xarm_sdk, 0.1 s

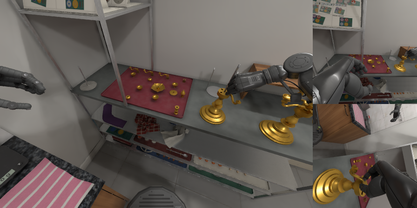R 505 -354 199, 48 13 -87, -18 98 5, 0, tips 16 36 124, 16 56 126, 6 45 63, -10 43 56, -22 42 51. L 302 318 365, 8 -70 -71, -98 10 -20, 40, tips 15 -20 124, 21 -74 125, 4 -74 125, -12 -75 122, -27 -77 109. Base. Head 0 45. Camera 82 0 565, 69 0 -72, 0 -100 0
right.set_servo_cartesian([505.3, -354.0, 198.9, 176.8, 29.8, -171.1])
right.set_gripper_position(0)
right.move_thumb(15.5, 36.0, 123.8)
right.move_index(16.0, 56.3, 125.5)
right.move_middle(6.1, 45.2, 62.9)
right.move_ring(-10.3, 43.2, 56.0)
right.move_little(-22.0, 41.7, 50.6)
left.set_servo_cartesian([301.9, 318.3, 364.9, -164.6, -42.2, -106.1])
left.set_gripper_position(350)
left.move_thumb(15.2, -19.7, 124.0)
left.move_index(21.0, -74.3, 125.1)
left.move_middle(4.1, -74.2, 125.0)
left.move_ring(-12.4, -74.9, 121.6)
left.move_little(-27.5, -76.7, 108.9)
base.move(0.0, 0.0, 0.0)
head.move(-0.1, 44.9)

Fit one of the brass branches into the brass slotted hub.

right.set_servo_cartesian([504.0, -349.3, 198.5, 176.8, 29.8, -180.1])
right.set_gripper_position(5)
right.move_thumb(19.9, 64.0, 110.8)
right.move_index(21.9, 25.6, 109.5)
right.move_middle(6.0, 44.7, 63.2)
right.move_ring(-10.6, 42.6, 55.6)
right.move_little(-21.4, 41.3, 51.2)
left.set_servo_cartesian([301.7, 318.4, 365.0, -164.6, -42.2, -106.1])
left.set_gripper_position(351)
left.move_thumb(15.3, -19.5, 124.1)
left.move_index(21.0, -74.4, 125.1)
left.move_middle(4.1, -74.3, 125.1)
left.move_ring(-12.4, -74.6, 121.6)
left.move_little(-27.4, -77.3, 108.9)
